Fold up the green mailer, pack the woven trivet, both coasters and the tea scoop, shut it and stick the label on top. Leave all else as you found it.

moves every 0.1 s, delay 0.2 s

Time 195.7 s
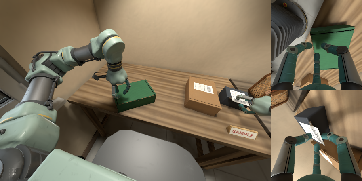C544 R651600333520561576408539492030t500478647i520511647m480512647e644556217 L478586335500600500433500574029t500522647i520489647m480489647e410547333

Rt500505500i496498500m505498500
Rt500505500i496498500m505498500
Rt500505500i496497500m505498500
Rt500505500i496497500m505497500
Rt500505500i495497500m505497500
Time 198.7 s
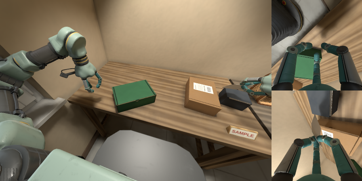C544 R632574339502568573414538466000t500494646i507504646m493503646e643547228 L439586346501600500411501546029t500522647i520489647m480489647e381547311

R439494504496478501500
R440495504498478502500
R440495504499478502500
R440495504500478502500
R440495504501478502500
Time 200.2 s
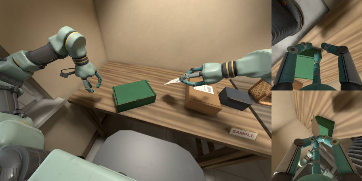C544 R558569344439562550469539413000t500494646i507504646m493503646e635548259 L439586346501600500411501547029t500522647i520489647m480489647e381547311

hold
hold
hold
R501500499
L501498499
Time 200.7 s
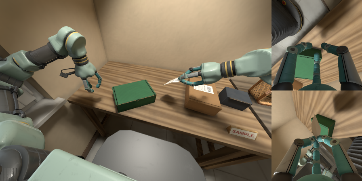C544 R558569344439562549470539413000t500494646i507504646m493503646e634548259 L439586346501600500411501546029t500522647i520489647m480489647e381547311

hold
hold
hold
B500499501
B503495509
R501499498 B507487523
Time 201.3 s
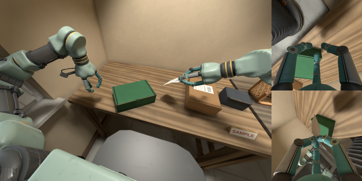C544 R558569344439562549470539413000t500494646i507504646m493503646e635548259 L439585346501600500411501546029t500522647i520489647m480489647e381547311

B513477539
R504501500 B518469553
B521463563
B523461569
L499499499 B523461570
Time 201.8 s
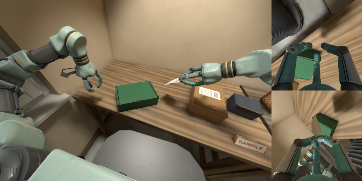C544 R559569345439562549469539413000t500494646i507504646m493503646e637549263 L440585346501600500412501547029t500522647i520489647m480489647e382547310

B522463566
B519467558
B515474546
B510482531
B505491515
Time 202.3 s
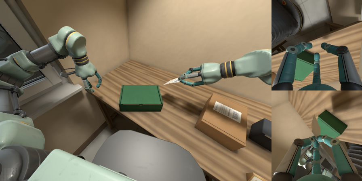C544 R558570344438561549470539413000t500494646i507504646m493503646e635549262 L439585346500600500411500546029t500522647i520489647m480489647e380547310

hold
hold
hold
hold
hold
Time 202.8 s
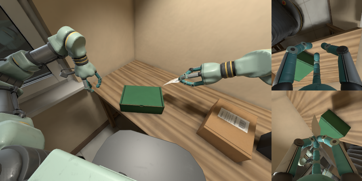C544 R558569344439562549470539413000t500494646i507504646m493503646e635548259 L439585346501600500411501546029t500522647i520489647m480489647e381547311

hold
hold
hold
hold
hold
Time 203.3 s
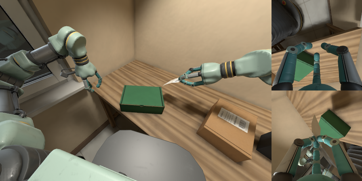C544 R558569344439562549470539413000t500494646i507504646m493503646e634549259 L439585346501600500411501547029t500522647i520489647m480489647e381547311

hold
R478499502499487497500
R455500504497475495500
R436500507497465494500
R432501508498463496500
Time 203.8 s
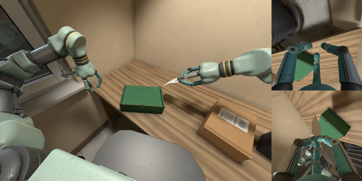C544 R552570345435564541482539410000t500494646i507504646m493503646e631548266 L439585346500600500411500546029t500522647i520489647m480489647e381547312

R433501507499463500500
R435502506500465503500
R441504505501470506500
R447507504502476506500
R456513503501485505500
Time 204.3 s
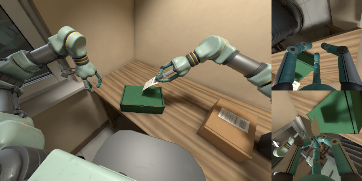C544 R523571347424565501530537412000t500494646i507504646m493503646e609548291 L439585346501600500411501547029t500522647i520489647m480489647e381547311

R464516501501492503500
R478513500
R490506499
hold
hold
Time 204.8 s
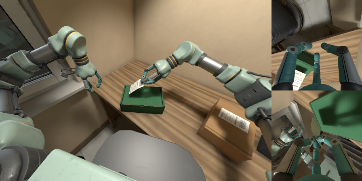C544 R509576348421561491541539418000t500494646i507504646m493503646e598553298 L439585345501600500411501546029t500522647i520489647m480489647e381547311

hold
hold
R502506498 L519501500500501500500
R504513498 L539503502500503500500
R509519498 L554504503500504500500
R512519498 L558504503500504501500
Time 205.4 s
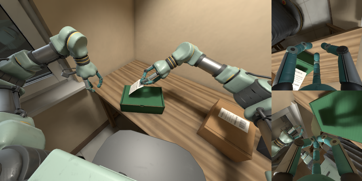C544 R509578348422561491541540418000t500494646i507504646m493503646e599554298 L444586346501600500412501548029t500522647i520489647m480489647e385547315

R514518498 L558504503500504500500
R513517497 L557504502501504500500
R512518497 L557505502501504500500
R512518497 L557505502501503500500
R512519498 L557506502500503500500
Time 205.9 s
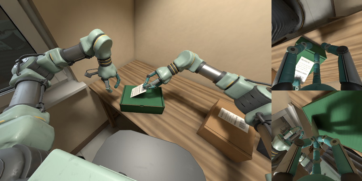C544 R514587347421561491540540418000t500494646i507504646m493503646e602559296 L469588348500600500415500553029t500522647i520489647m480489647e404548329

R510518498 L556508502500503500500
R506512498 L555514500
R503506498 L550519497
L535519497
L518515497
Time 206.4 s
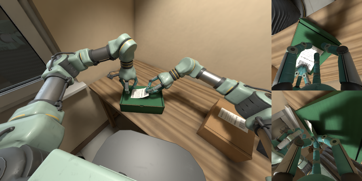C544 R517594347421561491540540418000t500494646i507504646m493503646e603563294 L493594349499600500417500556029t500522647i520489647m480489647e426551338

L505512498
Rt500505497i493496496m508496495 L501511499
Rt500502499i498499499m503499499 L500507499
Rt500499500i501500500m499500500 L500504499
Rt500498500i502501500m498501500
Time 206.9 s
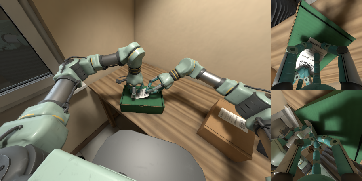C544 R518594347421561491541540418000t500494646i507505646m493503647e603563294 L497599349500600500417500556029t500523647i520489647m481489646e430555339

Rt500496500i503501500m497502500
Rt500496500i504502500m497502500 Lm498499501
Rt500491500i508504500m494504500
Ri508504500
Ri508504499
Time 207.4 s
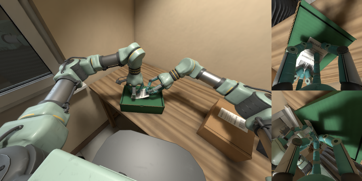C544 R518594347421561491541540418010t500488646i512508647m489506647e603563294 L497600349500600500417500556029t500523647i520489647m481489646e430556339

Ri505502499m498502500 Lm497498502
hold
hold
Ri500499500 Lm496498502
Ri499498500
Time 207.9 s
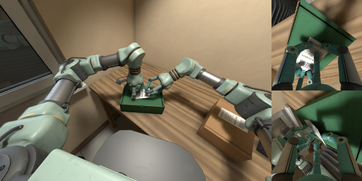C544 R517594347421561491540540418023t500483646i520512646m485509647e603563294 L498600349500600500417500556029t500523647i520489647m482489646e430556339

Lm496498503
Ri498497500 Lm495498503
Ri498497500
Ri497498500
Ri497499500 Lm495497503
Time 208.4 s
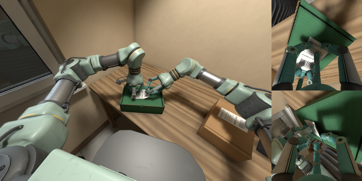C544 R518594347421561491540540418021t500483646i518509646m485509647e603563294 L497600349500600500417500556029t500523647i520489647m481489646e430556339

Ri498500500
R503498499
R515493497500500499500 Lm494497502
R529486495500500498500 Lm494496502
R541476491500500496500
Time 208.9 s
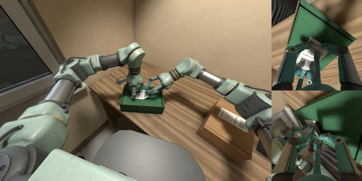C544 R519594347422561491541540418020t500483646i516509646m485509647e604563294 L498600349500600500417500556029t500523647i520489647m481489647e430556339

R547468486501500493500 Lm493496502
R551466480501500489500
R552469476502500485500 L500499499
R554473473502499482500 L501491499
R550477473502499481500 L505485498
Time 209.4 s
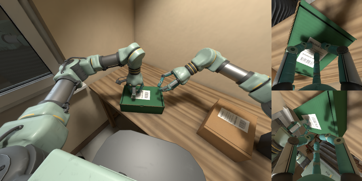C544 R539582341430571492545536418020t500483646i516509646m485509647e615550285 L497600349500600500417500556030t500523647i520489647m480489646e429556339

R534484481501500487500 L517485497m499499501
R516492489500500493500 L531490496m504502499
L540496496m505503498
L541500497
L529504497
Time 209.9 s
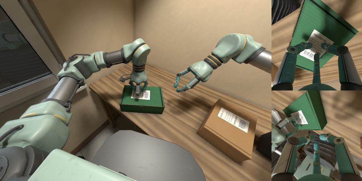C544 R553577334443582493551529419020t500483646i516509646m485509647e621540278 L506596348500600500417500556031t500523647i520489647m478487648e438552341

L515508497
L504511498
L499511499
hold
hold
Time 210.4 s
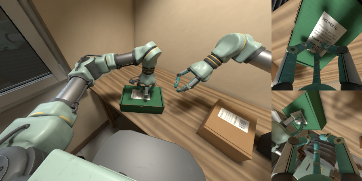C544 R553577334443582493551529419020t500483646i516509646m485509647e621540278 L514599347499600500417500556030t500523647i520489647m480488647e446555341

L499502499
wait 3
Lt500501500
Lm500501501
R498499500
hold
Lt500500501m500500501
R499498499
